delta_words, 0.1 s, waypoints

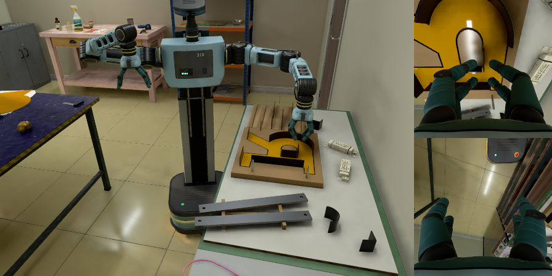R -339 468 1300, 0 100 0, 100 0 6, 112, tips 19 -66 131, 19 66 131, -19 66 131, -19 -66 131. L 375 660 1136, 0 100 0, 96 0 -26, 19, tips 19 18 131, 19 -18 131, -19 -17 131, -19 17 131. Base. Camera 794, -2 50 86, 100 3 0

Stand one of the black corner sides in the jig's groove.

R right 1 tipaway 0r500500500 L right 1 up 4 tipaway 0 close 1t500500500i500500500m500500500r500500500 B499500500
